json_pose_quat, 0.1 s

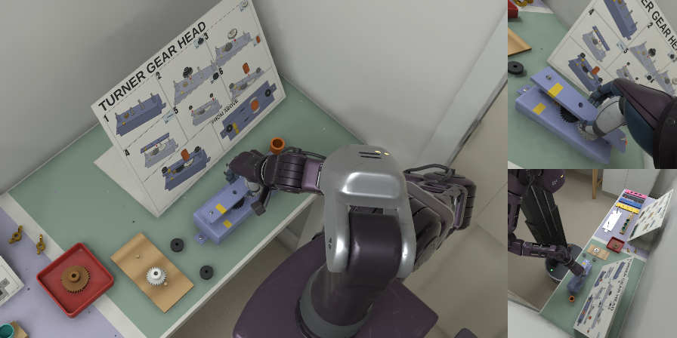R 387 -267 86, 1 -1 -100, 100 1 1, 29, tips 13 19 104, 20 60 105, 5 60 105, -9 36 47, -18 35 43. Base. Camera 2 235 1323, 28 -39 -88, -72 -69 8
{"arm": {"position": [0.387, -0.267, 0.086], "rotation": [0.006, 0.705, 0.709, 0.002], "gripper": 0.029, "thumb": [0.013, 0.019, 0.104], "index": [0.020, 0.060, 0.105], "middle": [0.005, 0.060, 0.105], "ring": [-0.009, 0.036, 0.047], "little": [-0.018, 0.035, 0.043]}, "base": [0.000, 0.000, 0.000]}

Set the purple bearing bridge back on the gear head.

{"arm": {"position": [0.387, -0.267, 0.081], "gripper": 0.014, "thumb": [0.014, 0.036, 0.100], "index": [0.019, 0.050, 0.103], "middle": [0.005, 0.052, 0.103], "ring": [-0.009, 0.036, 0.046], "little": [-0.018, 0.035, 0.042]}}
